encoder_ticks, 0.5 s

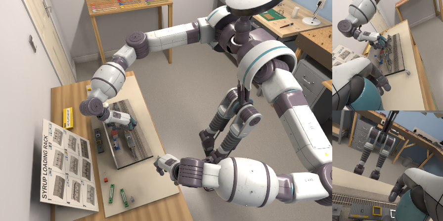R joints 96 13 -97 63 121 -98 -112, 675 27 996, -2 -6 -100, -96 28 1, 19, tips 24 31 134, 25 86 136, 9 54 92. L joints 39 79 -26 112 106 -66 -43, 541 400 1082, 0 0 -100, -42 91 0, 51, tips 22 -22 153, 30 -93 155, 6 -94 155. Torso joints 543. Base. Camera 686 809 1958, -21 -64 -74, -95 31 -1
3138,2198,949,2770,3419,933,770,19,24,31,134,25,86,136,9,54,92,2487,2948,1758,3322,3248,1298,1558,51,22,-22,153,30,-93,155,6,-94,155,543,0,0,2048

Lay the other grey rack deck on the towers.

3135,2296,979,2851,3462,1147,1079,19,25,31,133,25,86,136,9,55,93,2488,2947,1757,3323,3248,1298,1558,51,22,-22,153,30,-93,155,6,-94,155,543,0,0,2048
